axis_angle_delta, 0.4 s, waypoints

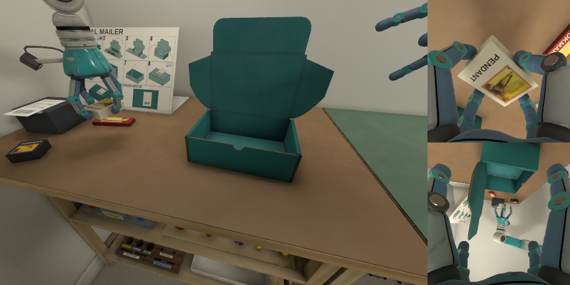R 507 -218 218, 7 77 -64, -78 44 44, 126, tips 0 -73 123, 73 0 123, 0 73 123, -73 0 123. L 475 362 102, -1 1 -100, 11 99 1, 50, tips 0 33 123, 42 0 123, 0 -31 123, -42 0 123. Base. Head 13 34. Camera 163 19 258, 81 18 -56, 22 -98 0

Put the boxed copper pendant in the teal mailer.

right position: 0.0 0.0 0.0; thumb: 0.0 0.0 0.0; index: 0.0 0.0 0.0; middle: 0.0 -0.1 0.0; ring: 0.0 0.0 0.0
left position: -0.3 0.0 0.0; gripper: 3.6; thumb: 0.0 -0.9 -0.3; index: -1.3 0.0 -0.2; middle: 0.0 1.3 -0.4; ring: 1.5 0.0 -0.3
base: 0.0 0.0 0.0
